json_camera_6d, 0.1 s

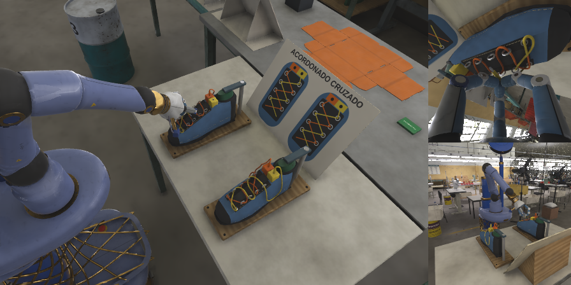R -97 -116 994, 38 -1 93, -90 -22 37, 1, tips 0 -10 132, 10 6 132, -4 2 133. Base. Camera 856, 0 -61 -79
{"arm": {"position": [-0.097, -0.116, 0.994], "rotation": [-0.202, 0.974, 0.098, -0.903, -0.224, 0.367], "gripper": 0.001, "thumb": [0.000, -0.010, 0.132], "index": [0.010, 0.006, 0.132], "middle": [-0.004, 0.002, 0.133]}, "base": [0.000, 0.000, 0.000]}

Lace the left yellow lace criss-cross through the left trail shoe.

{"arm": {"position": [-0.097, -0.114, 0.996], "rotation": [-0.206, 0.974, 0.097, -0.901, -0.227, 0.370], "gripper": 0.000, "thumb": [0.000, -0.007, 0.130], "index": [0.006, 0.004, 0.129], "middle": [0.001, 0.000, 0.130]}, "base": [0.000, 0.000, 0.000]}
